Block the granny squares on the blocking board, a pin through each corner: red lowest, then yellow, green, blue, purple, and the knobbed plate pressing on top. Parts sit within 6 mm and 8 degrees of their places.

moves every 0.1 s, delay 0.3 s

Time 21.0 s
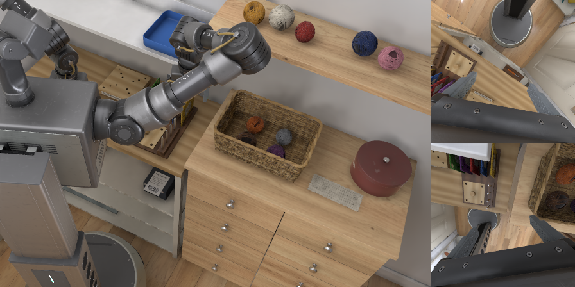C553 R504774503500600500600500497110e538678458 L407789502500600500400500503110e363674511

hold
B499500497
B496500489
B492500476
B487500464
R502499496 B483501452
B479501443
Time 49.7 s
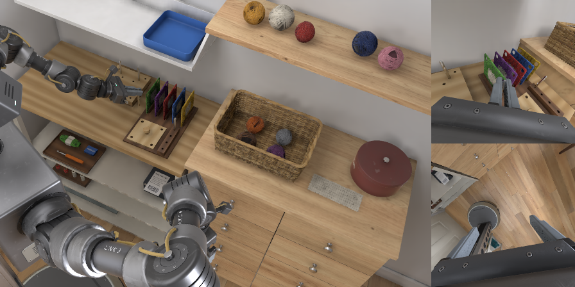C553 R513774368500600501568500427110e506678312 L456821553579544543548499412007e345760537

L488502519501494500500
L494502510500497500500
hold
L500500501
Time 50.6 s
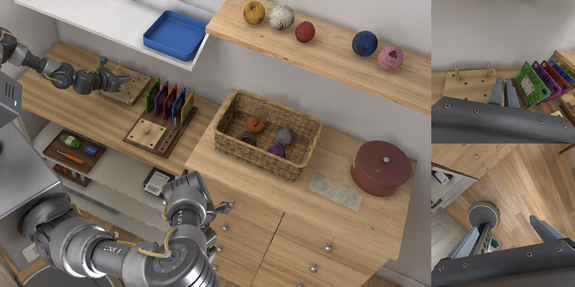C553 R513774368500600500568500427110e505678312 L444823572566544561568499427007e341760537

L499509511
L500512510
L500514506
L499514502500499500500
L499515500
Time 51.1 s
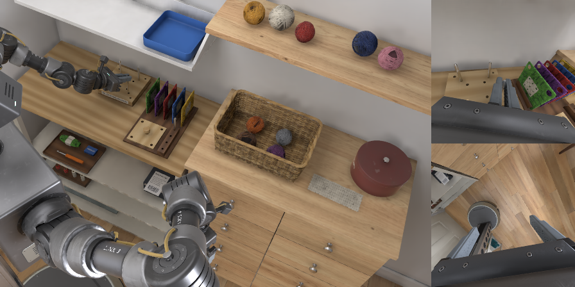C553 R513774368500600500568500427110e505678312 L443825574566544561568500427007e341760537

L500517499
L500518500
L500521500
L500519500
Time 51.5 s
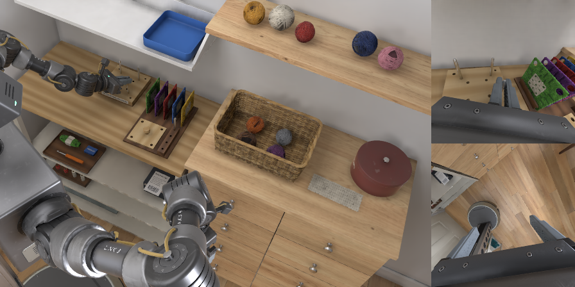C553 R513774368500600500568500427110e505678312 L443831576565544562569500427007e343764536

L500514500
hold
hold
hold
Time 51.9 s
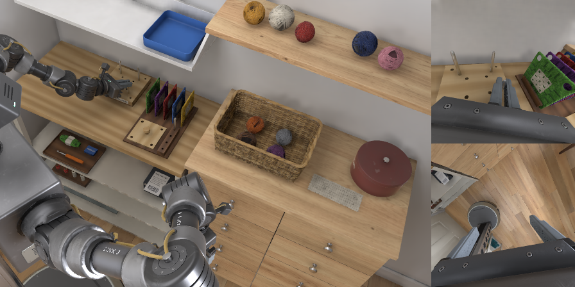C553 R513774368500600501568501427110e505678312 L443835576565543562569500428007e345767535

hold
L500507500
L500504500
L500502500
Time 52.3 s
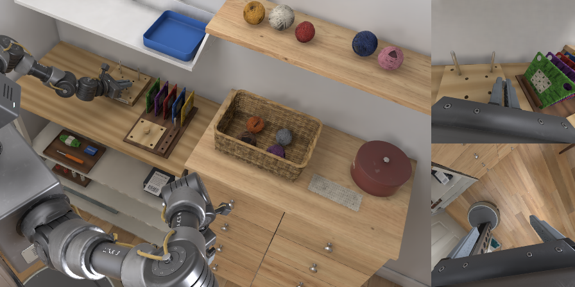C553 R512774368500600501568501427110e505678312 L443835576565542563569500428007e345767535

L500501500499501501510
L500500500499500501508
hold
hold
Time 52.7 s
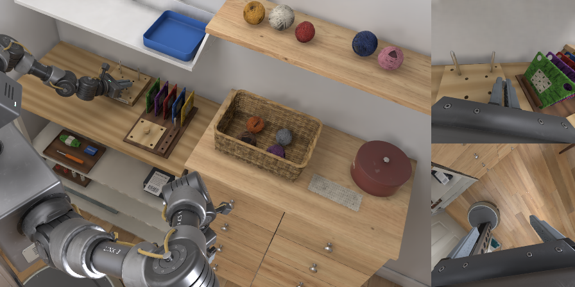C553 R513774368500600501568500427110e505678312 L443835576565543562569501428007e345767535

L499499499
L495497495
L490493490500501500509
L485489483
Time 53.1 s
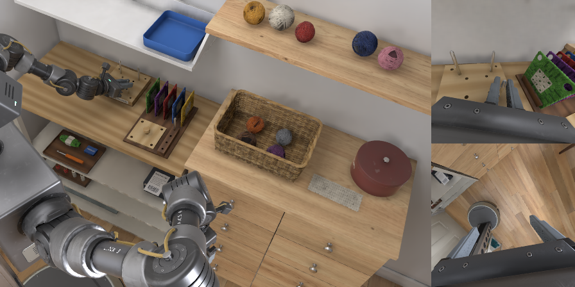C553 R513774368500600500568500427110e505678312 L443835576565544562569501428015e345766535

L485485476500501499500e482490501
L498486469500504499500
L515487465500508500500
L531489461500514500500
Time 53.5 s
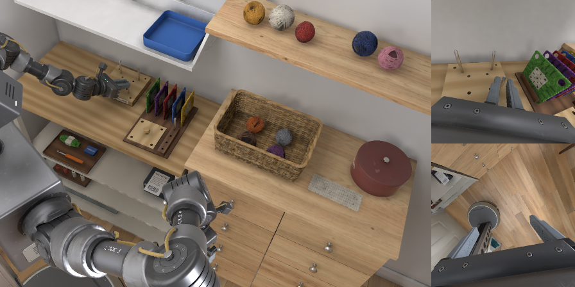C553 R513774368500600500568500427110e505678312 L440833572565544561568501427018e340765535

L541489457500519500500
L546490456500525500500e521494504
L548491457500528500500e526491505
L550496459500528500500e532494503
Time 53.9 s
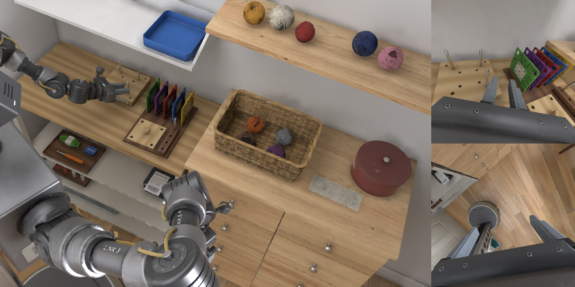C553 R513774368500600500568500427110e506678312 L443828559571544555561500421024e339763536

L551502461500527500500e538499500
L551507464500523500500e543503497
L548510468500520500500
L540510475500515500500
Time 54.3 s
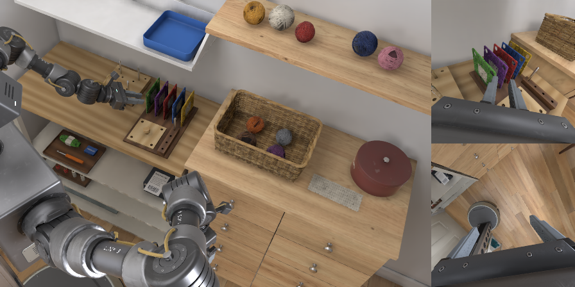C553 R513774368500600500568500427110e505678312 L462824542586544528530500405024e349760537

L530509482500510500500
L518506488500506500500
L510503493
L504501498500501500500
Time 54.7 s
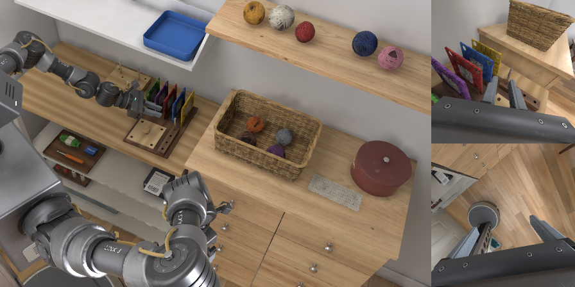C553 R513774368500600500568500427110e505678312 L481828530590544503503501400024e366762535

hold
hold
hold
hold
